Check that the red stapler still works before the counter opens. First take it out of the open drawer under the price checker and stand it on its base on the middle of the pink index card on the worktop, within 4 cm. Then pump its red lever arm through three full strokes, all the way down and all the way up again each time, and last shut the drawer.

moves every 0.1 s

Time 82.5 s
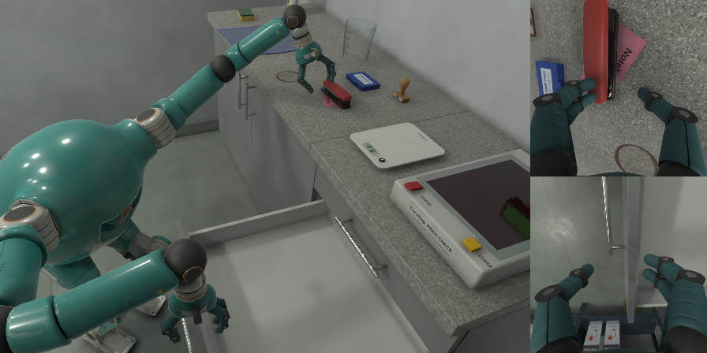C540 R473693355500600500593500536070t500455646i512543647m488543647e407645325 L552651554543590496416538462058t500536645i512461645m488460646e470646565

L505505501i500505502m500507501
L505493499i500505502m500508501
L503484498i500504502m500507501
L502485498m500507501
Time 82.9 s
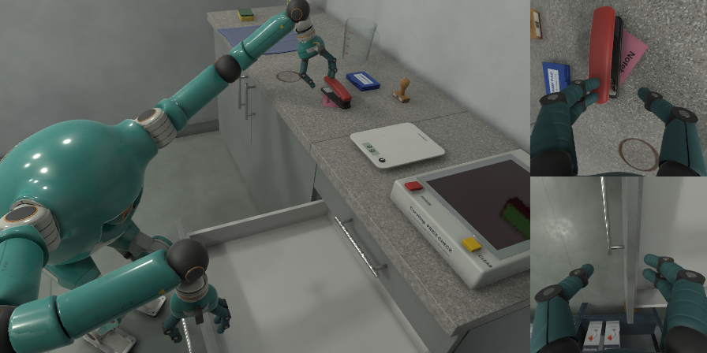C540 R474693355500600500593500536070t500455646i512543647m488543647e407645325 L553645554540591496415536462053t500536645i512466647m488464647e474643561

L501491500i500500499m500507501
L501500500m500503500
L500511500i500498499m500498500
L500521501m500496499
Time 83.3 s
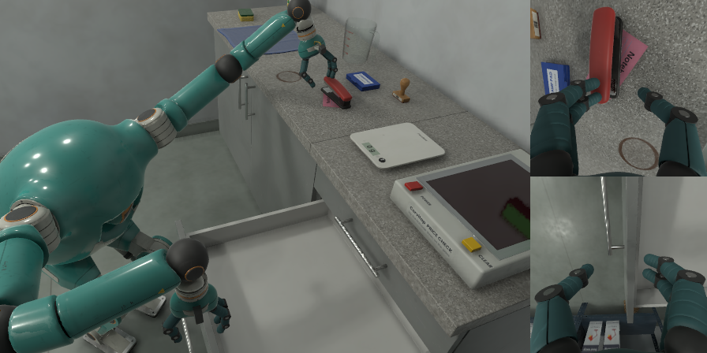C540 R474693355500600500593500536070t500455646i512543647m488543647e407645325 L553646554540592495415535461052t500536645i512466646m488467646e475643560

L500527502m500497500
L501526502
L502520502m500498501
L504514502i500502501m500500502
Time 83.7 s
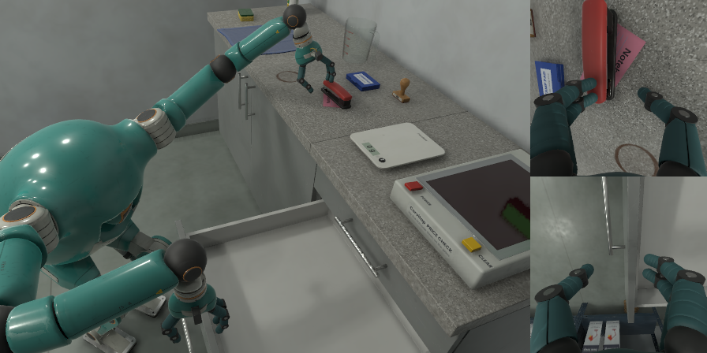C540 R473693355500600500593500536070t500455646i512543647m488543647e407645325 L552650554543590496416538462056t500536645i512462646m488462645e471646565

L505505501i500504501m500502503
L505494500i500504501m500502503
L504484499i500503501m500501503
L503485499i500501500
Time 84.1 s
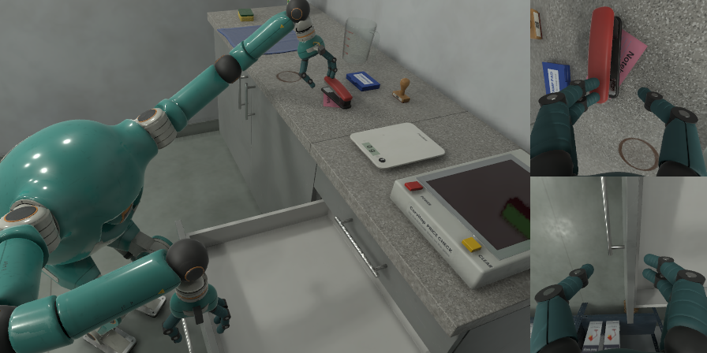C540 R474693355500600500593500536070t500455646i512543647m488543647e407645325 L553645554540591496415536462053t500536645i512466647m488465647e475644561

L502492500
L500501500i500499500m500501500
L500511500m500500499
L500521502
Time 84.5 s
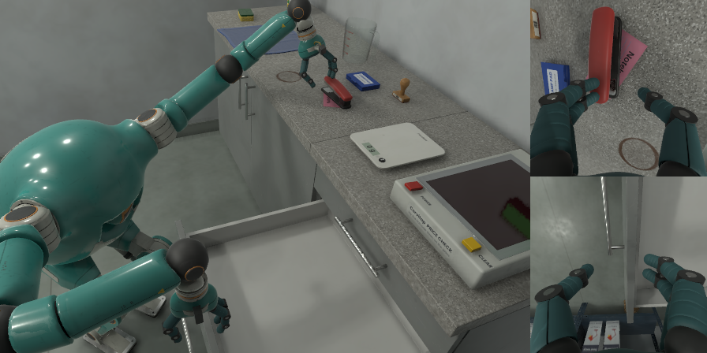C540 R474693355500600500593500536070t500455646i512543647m488543647e407645325 L553647554540592495415535461054t500536645i512465647m488464647e476643560

L500527503m500501499
L501525502
L501520501m500503500
L503514501
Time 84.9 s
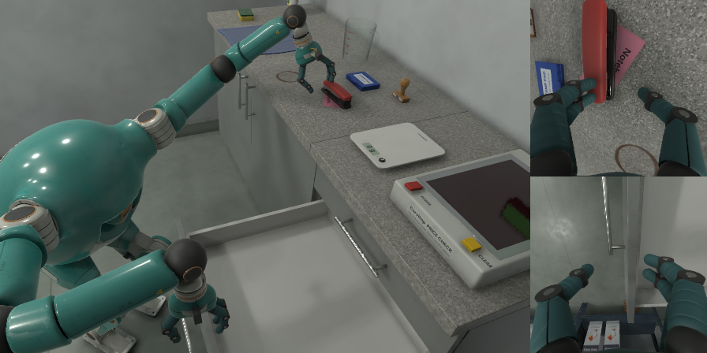C540 R473693355500600500593500536070t500455646i512543647m488543647e407645325 L552651554543590495416538462058t500536645i512461646m488460646e470646565

L505505501i500504501m500508501
L505493500i500505502m500508501
L503484498m500508501
L502485498
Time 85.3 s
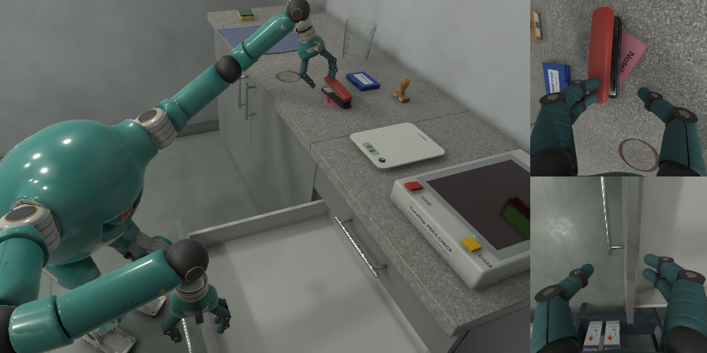C540 R474693355500600500593500536070t500455646i512543647m488543647e407645325 L553645554540591496415536462054t500536645i512466647m488464647e475644560

L501490500i500500499m500507500
L500494500i500499499m500502500
L499497499m500498500
Lm500496500
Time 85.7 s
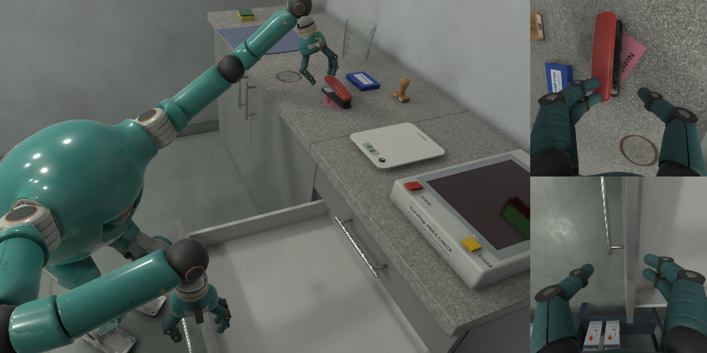C540 R474693355500600500593500536070t500455646i512543647m488543647e407645325 L553643554539592495414534461052t500536645i512465646m488467647e477642558

hold
L500500499
L496498494499498500500
L491496486499496499500
L483498475498493499500
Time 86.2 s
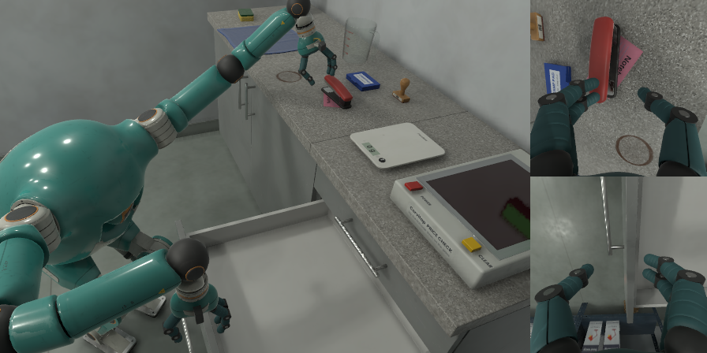C540 R474693355500600500593500536070t500455646i512543647m488543647e407645325 L551642551540592495416535459053t500536645i512465646m488465647e476642559

L477501465497491499500
L473505459496489499500
L471509455495488499500
L470512454495488499500
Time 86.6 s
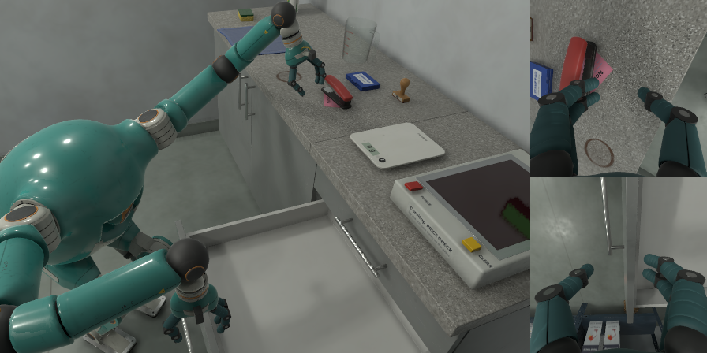C540 R474693355500600500593500536070t500455646i512543647m488543647e407645325 L540644533543590498424534444053t500536645i512465646m488465647e472645563

L470513454495488499500
L470514454495488499500
L469515455495488500500
L468516456495488500500e506496493
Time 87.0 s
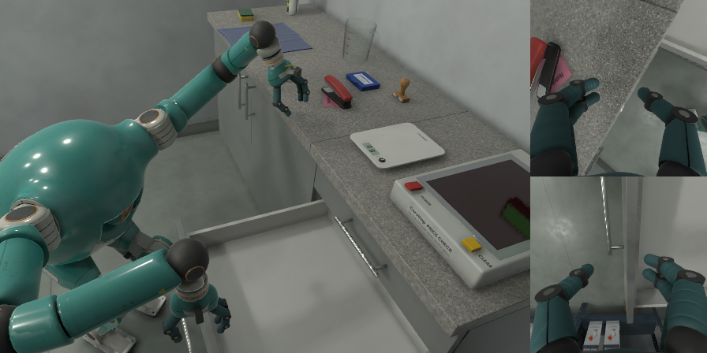C540 R474693355500600500593500536070t500455646i512543647m488543647e407645325 L527650513545589500437532429053t500536645i512465646m488465647e472645563

L468516456495488499500e508493490
L467515457495488499500
L466515459495488499500
L466517460495487499500
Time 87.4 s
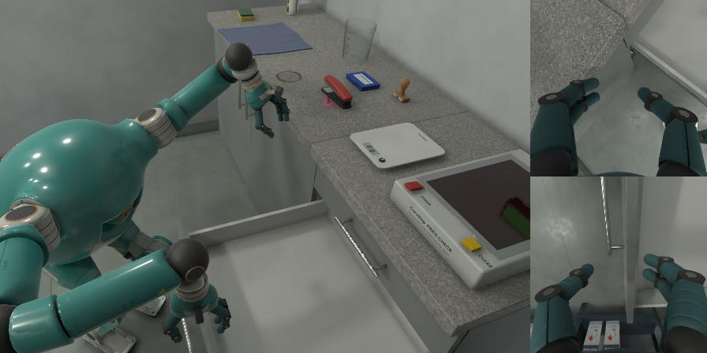C540 R474693355500600500593500536070t500455646i512543647m488543647e407645325 L513657494547588502452528417053t500536645i512465646m488465647e477642558

L466517461495487499500
L465518462496488500500e521488466
L464519462496488500500e520485460
L464520463495487499500
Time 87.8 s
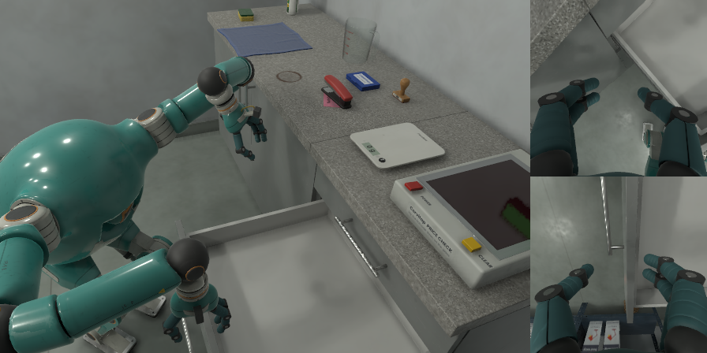C540 R474693355500600500593500536070t500455646i512543647m488543647e407644325 L498665477548588506468523408053t500536645i512465646m488465647e487637543

L464521463495487499500
L464520464495487499500
L464520464495487499500e509485440
L464520463495488499500e504485438
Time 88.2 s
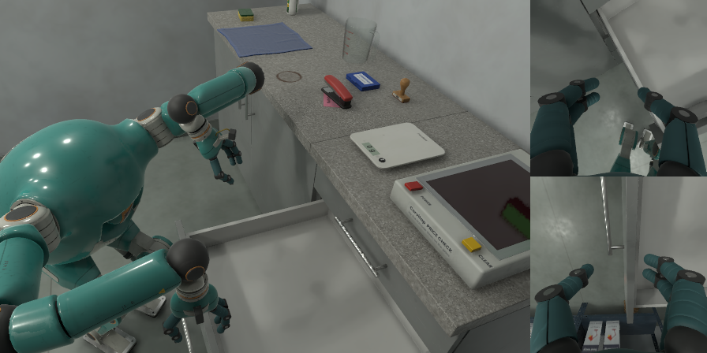C540 R474693355500600500593500536070t500455646i512543647m488543647e407645325 L482674461548587509487518402053t500536645i512465646m488465647e494631518

L464520463495488499500e499487436
L464520463495487499500e494490434
L464521464495487499500e488493435
L464521464495488499500e483496438
